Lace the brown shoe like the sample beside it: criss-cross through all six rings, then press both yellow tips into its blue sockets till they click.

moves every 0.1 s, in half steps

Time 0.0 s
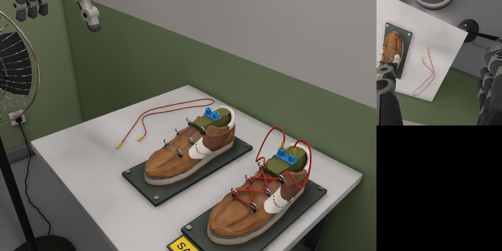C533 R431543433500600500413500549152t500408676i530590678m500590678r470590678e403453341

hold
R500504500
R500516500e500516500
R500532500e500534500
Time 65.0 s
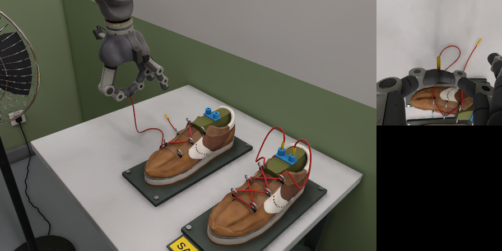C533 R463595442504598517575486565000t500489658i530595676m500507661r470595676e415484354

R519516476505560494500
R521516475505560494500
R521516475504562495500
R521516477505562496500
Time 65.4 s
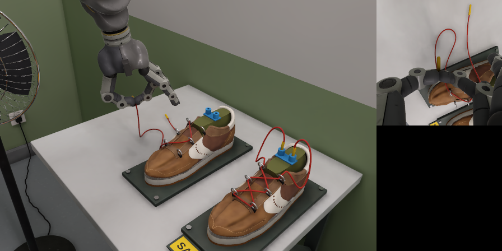C533 R468598436515598516595481524000t500489658i530595676m500507661r470595676e410483353

R519516476506560495500
R519516476505560494500
R518516477504562495500
R519516479504562495500
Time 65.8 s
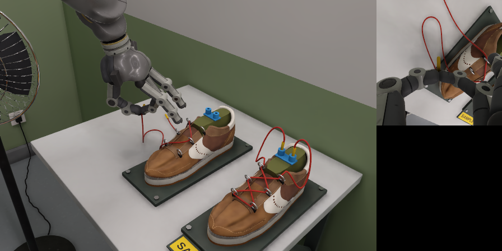C533 R472602431525596510595478477000t500489658i530595676m500507661r470595676e407483355

R521516475504558495500
R525516469504554499500t500509494i500501500m500484490r500501500
R529514466502550503500t500507496i500504498m500488493r500504498
R536510461502544509500t500505497i500508496m500492495r500508496
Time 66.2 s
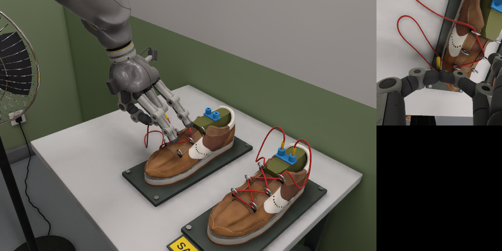C533 R478605424528596501577479440000t500489658i530596676m500507661r470596676e406485359

R538508457504536512500t500503498i500511494m500494497r500512494
R544506452505530514500i500512493r500513493
R546506448505526516500t500504498i500510494m500493496r500510494
R551504447506522515500t500505497m500492495
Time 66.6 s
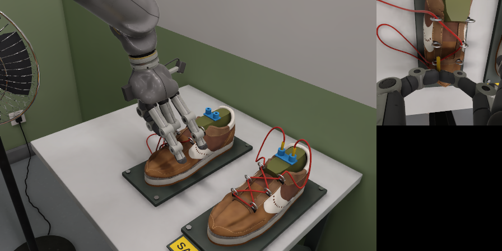C533 R487607414517598499561488422000t500488658i530609669m500507661r470609669e412486359

R551502445507518512500m500493496
R548500447510514510500t500504498i500502499r500502499
R538502454513510508500i500503498r500502498
R518504467513506508500
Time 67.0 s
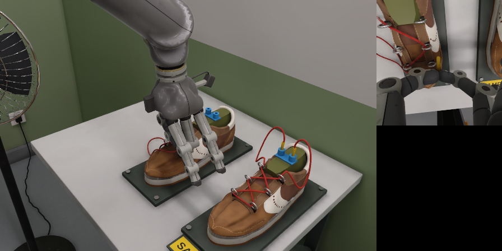C533 R497608403509599505552499415000t500488658i530613666m500507661r470613666e419486355

R494506482516502508500
R469508498519500509500i500501499r500502499
R456510505519500509500
R457516509516498508500
